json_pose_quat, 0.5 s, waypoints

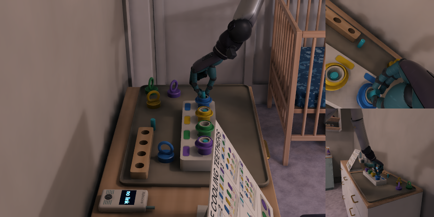R 557 -69 107, 0 0 -100, 100 -9 0, 8, tips 15 34 124, 23 58 125, 6 57 126, -10 43 56, -22 41 51. Base. Camera 665 1368 839, 2 -87 -48, -100 0 -4
{"arm": {"position": [0.557, -0.069, 0.107], "rotation": [0.001, 0.737, 0.675, -0.002], "gripper": 0.008, "thumb": [0.015, 0.034, 0.124], "index": [0.023, 0.058, 0.125], "middle": [0.006, 0.057, 0.126], "ring": [-0.010, 0.043, 0.056], "little": [-0.022, 0.041, 0.051]}, "base": [0.000, 0.000, 0.000]}

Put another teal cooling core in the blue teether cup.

{"arm": {"position": [0.556, -0.069, 0.101], "gripper": 0.000, "thumb": [0.015, 0.040, 0.122], "index": [0.023, 0.055, 0.124], "middle": [0.006, 0.053, 0.124], "ring": [-0.011, 0.044, 0.055], "little": [-0.021, 0.041, 0.051]}}
